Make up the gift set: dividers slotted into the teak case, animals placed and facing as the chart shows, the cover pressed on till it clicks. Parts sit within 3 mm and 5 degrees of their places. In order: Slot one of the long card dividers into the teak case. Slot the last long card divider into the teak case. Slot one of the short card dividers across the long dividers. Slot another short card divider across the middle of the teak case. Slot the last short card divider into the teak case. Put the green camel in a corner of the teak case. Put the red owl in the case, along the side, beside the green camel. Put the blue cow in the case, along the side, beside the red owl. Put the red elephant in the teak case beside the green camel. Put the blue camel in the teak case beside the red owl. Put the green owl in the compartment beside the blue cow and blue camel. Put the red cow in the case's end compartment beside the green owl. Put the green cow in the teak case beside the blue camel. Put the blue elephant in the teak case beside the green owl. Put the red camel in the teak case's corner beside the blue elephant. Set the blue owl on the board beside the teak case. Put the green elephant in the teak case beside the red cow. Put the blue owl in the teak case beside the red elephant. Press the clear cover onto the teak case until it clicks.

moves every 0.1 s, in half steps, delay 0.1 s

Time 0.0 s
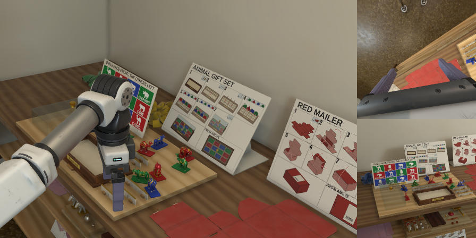C527 R476653461500600500470500596110e429619386

hold
B503502503
B511508512
B521516524
B531524536
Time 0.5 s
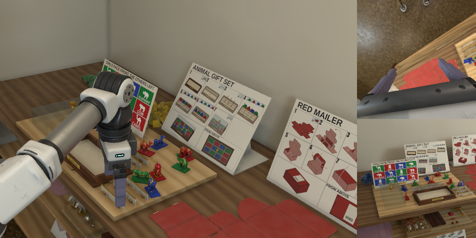C527 R477652467500600500468500595110e431619390

B540531545
B545536551
B548538554
B548539555
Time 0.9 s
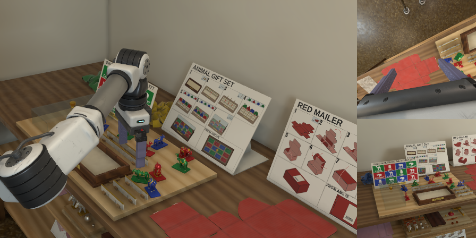C527 R482653509500600500455500589110e447619422

B546537553
B542534549
B536529542
B528522532
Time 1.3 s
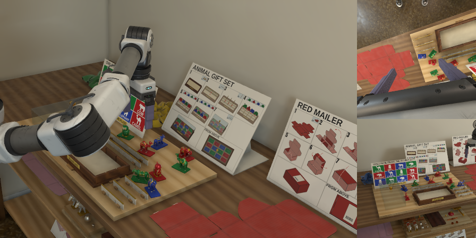C527 R481653555500600500442500581110e460619465

B518514521
B508505509
hold
hold
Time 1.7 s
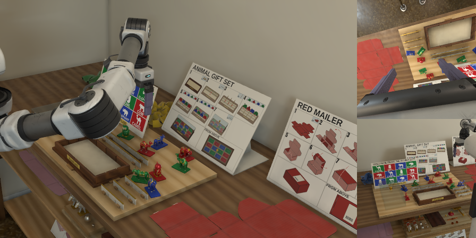C527 R479653571500600500438500578110e463618485

hold
hold
hold
hold
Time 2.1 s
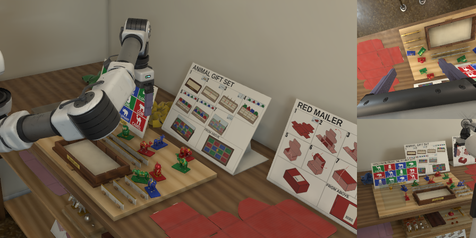C527 R479653570500600500438500578110e463619484

R496508511500508500460
R492520526500520500460
R485540547500536500460
R478556566500550500500
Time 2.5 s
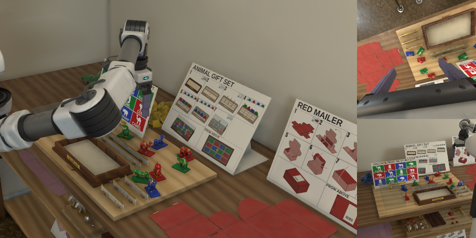C527 R478656574500600500446500584106e464618486

R472570583500564500460e532520566
R470578594500572500460e534524580
R468582598502576500460e534534588
R468580598502576498460e530538590
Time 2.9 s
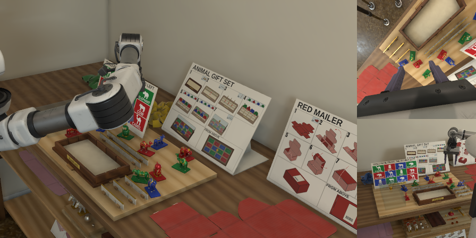C527 R472672593500600499493501600056e470620500

R467582598502576500465e519524596
R468582596500576500500e509514598
R470578594500574500500e505520596
R471574587502570500500
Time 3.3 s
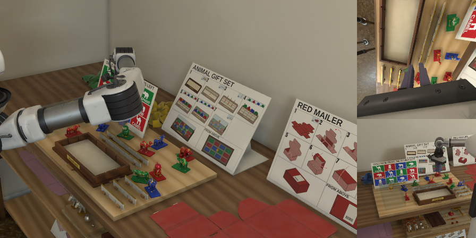C527 R465689614500600499548501588014e474626521

R476570570502556498500
R484564551502540498500
R492556528502522500500
R498550510502508500500
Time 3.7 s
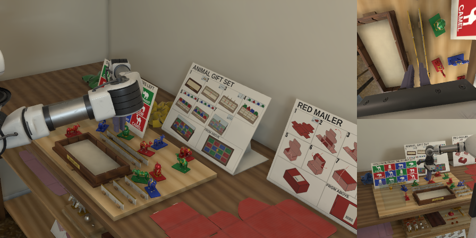C527 R460704627500600499577501564014e474631538

R501536504
R498522500
R500510500
hold
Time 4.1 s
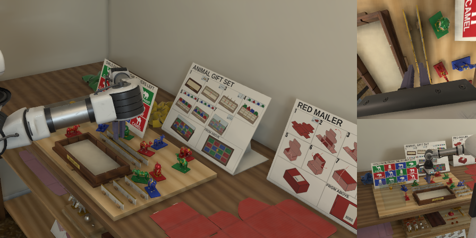C527 R460711628500600500578500563014e475635540

hold
hold
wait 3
R500512500
R500526498500502500500
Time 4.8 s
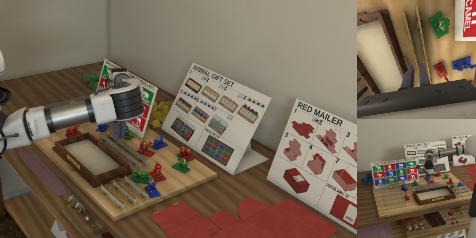C527 R460711628500600500578500563014e475636540

R499544496
R499552496
R500542498
R502526500
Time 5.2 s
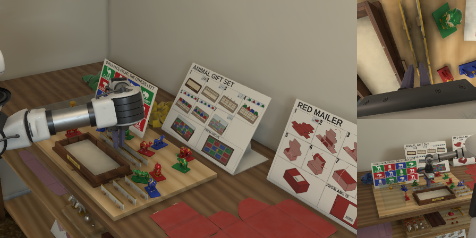C527 R460721627500600500578500562014e475640540

R502512500
hold
hold
R500500500502500500486
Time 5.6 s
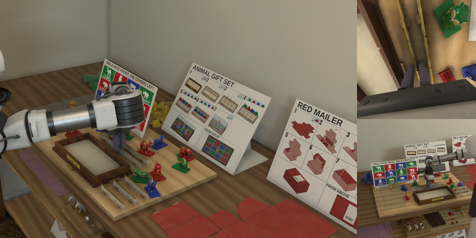C527 R460723627500600500578500562014e476642541

hold
hold
hold
hold
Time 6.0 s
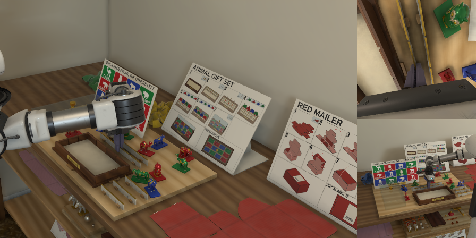C527 R460723627500600501578499562002e476642540

hold
R500488500
R500476500
R500456500
R495444497
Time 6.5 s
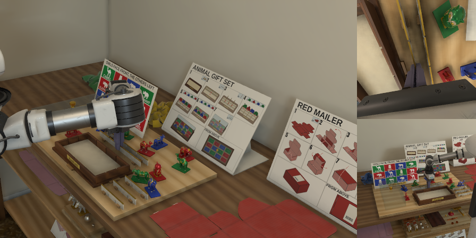C527 R460721627500600501578499562002e476640540

R474448478498500500500
R449462459
R426482441496500499500
R417496432495500497500
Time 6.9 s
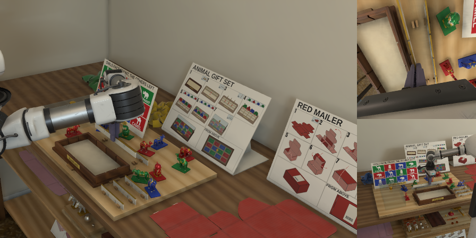C527 R455711623501600500578499562002e475633536

R438508451496500499500
R470512476
R491510493
R498504498
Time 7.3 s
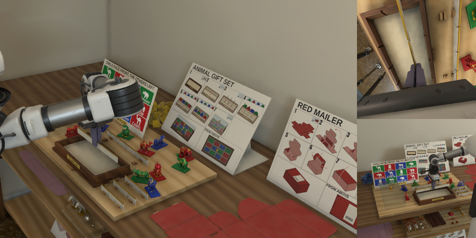C527 R442711613502600498578499562002e475630532

hold
hold
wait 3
R500502500500500498506
R502508500
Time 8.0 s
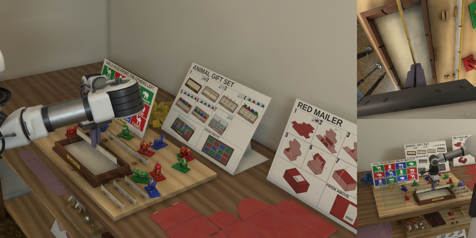C527 R442712612502600497578500562002e475630532

R502510500498500500500
R502508502
R500506502
R500506500
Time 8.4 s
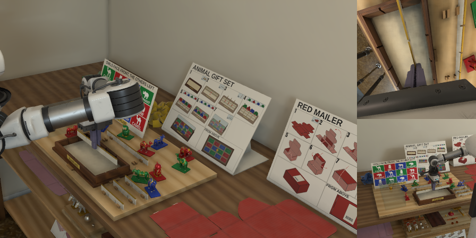C527 R442713612502600497578500562002e475631533

R500506498
R500506500502500502500
R498506502
R498508502502500502500
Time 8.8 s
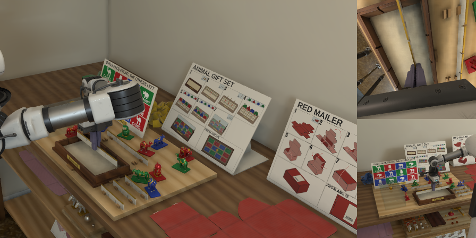C527 R442715612502600497578500562002e475632533

R498508502
R500506502
R500504502502500500500
R500506500502500502500
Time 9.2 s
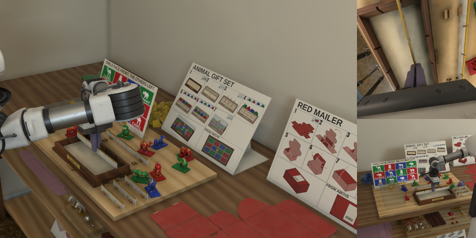C527 R442716612501600498578500562003e475633533

R500508498
R500512498
R500512500502500502500
R500510500
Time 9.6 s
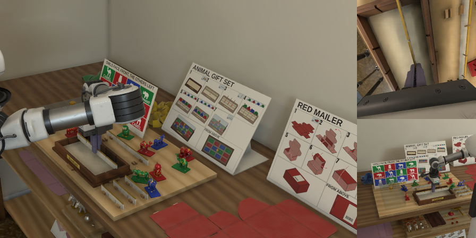C527 R442718612500600499578500562003e476634532

R500510500
R500510500
R500510500
R500506500
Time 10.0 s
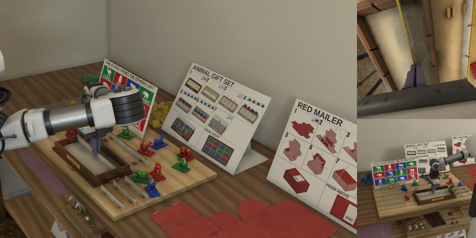C527 R442720612499600500578500562002e476636532

hold
hold
R500500500500500500511
hold
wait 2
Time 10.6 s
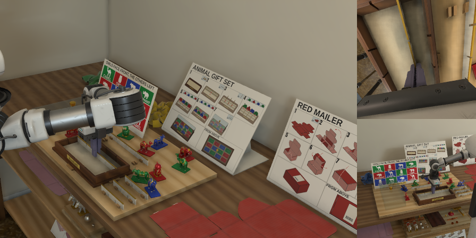C527 R442721612500600500578500562003e476636532

hold
hold
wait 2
R500490500
R500478500
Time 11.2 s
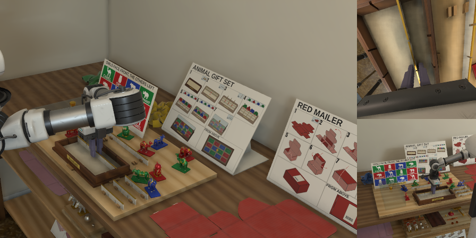C527 R442721612500600500578500562014e476636532

R502460502
R509450505
R525456518
R546472535
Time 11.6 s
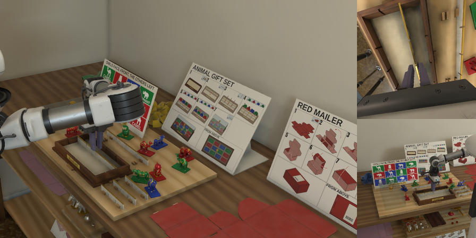C527 R443713613500600500578500562014e475632531

R571488554
R587498566
R584502562500500498500
R569504552
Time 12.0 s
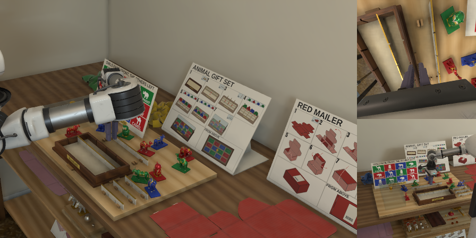C527 R457709624499600500578501562014e475633536

R544508534
R523512517
R509510507
hold
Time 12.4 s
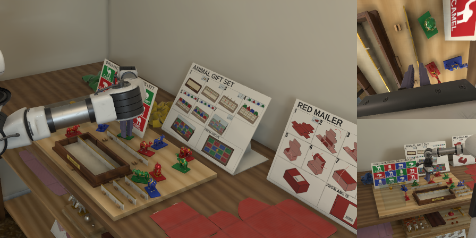C527 R467711631500600500578500562014e474637542

hold
hold
hold
R500512502
R498526502
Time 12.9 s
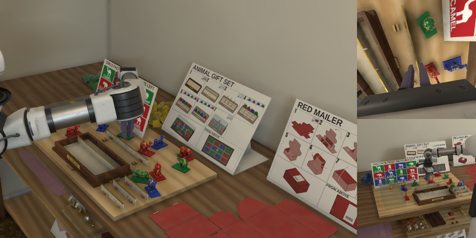C527 R467711632500600500578500562014e474637542

R496544503
R495554505
R496546503
R498526502
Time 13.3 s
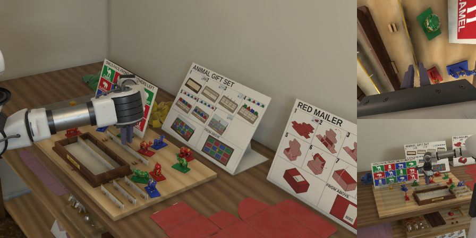C527 R467720632500600500578500562014e475641544

R500512500
hold
hold
R500498500500502500486
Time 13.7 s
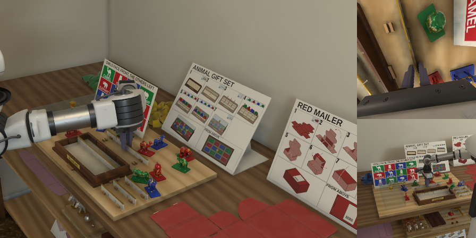C527 R467724633500600500578500562014e475643545

hold
hold
hold
hold
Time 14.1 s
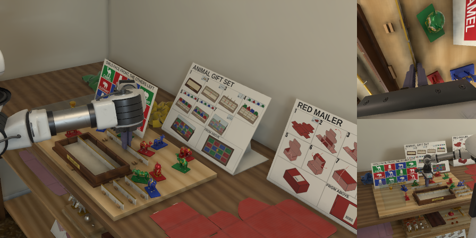C527 R467723633500600500579500562003e475643545

hold
hold
hold
R500490500
R500476500
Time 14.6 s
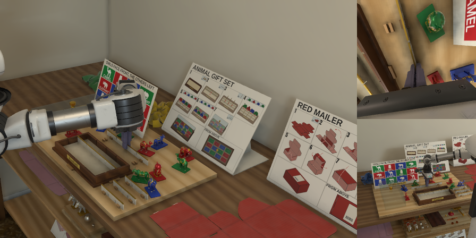C527 R467723633500600500579500562002e475643545

R500458500
R497446496
R484448486
R465462473
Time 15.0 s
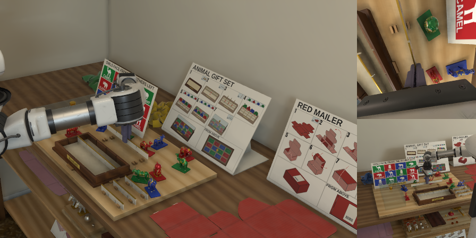C527 R466715632500600500579500562002e474639543

R440478453498498498500
R421492435
R408498425498500498500
R403500422496500501500
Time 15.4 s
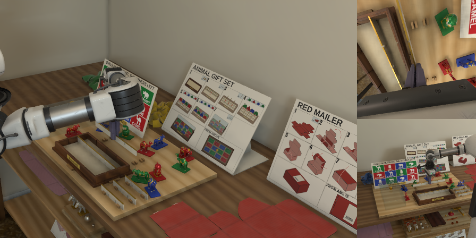C527 R455710623502600499578499562002e475632536

R415502432496500501500
R433504446
R458508466498500500500
R479512483
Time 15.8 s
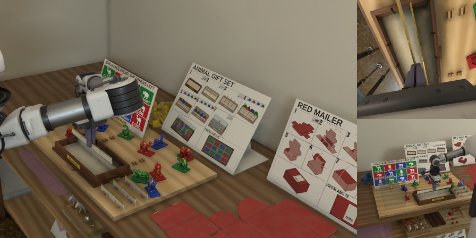C527 R437710608503600498578499562002e474628531

R493510495
hold
R500500500
hold
